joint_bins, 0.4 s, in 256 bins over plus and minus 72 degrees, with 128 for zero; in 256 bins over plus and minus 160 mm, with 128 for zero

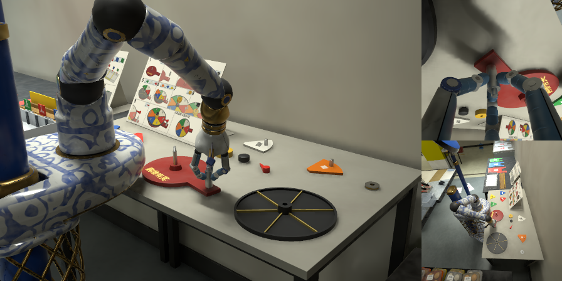R joints 111 55 65 132 -54 41 -108, 283 -212 58, 15 26 -95, -20 95 23, 15, tips 0 -13 145, 13 9 145, -14 9 146. Torso joints 577. Base. Camera -543 -998 576, 68 64 -35, 68 -73 -2

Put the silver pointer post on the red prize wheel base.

129 127 130 128 130 129 128 1 128 125 130 133 131 131 124 131 131 128 128 128 128
